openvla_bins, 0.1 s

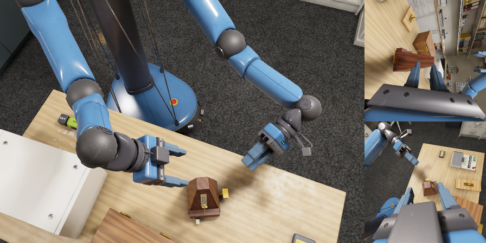R -5 110 713, 69 28 67, 6 90 -43, 64. L 195 121 873, -70 71 10, -54 -44 -72, 27. Camera 1062, -7 -43 -90

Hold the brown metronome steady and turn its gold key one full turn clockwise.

129 131 134 128 128 128 174 129 131 134 128 128 128 74
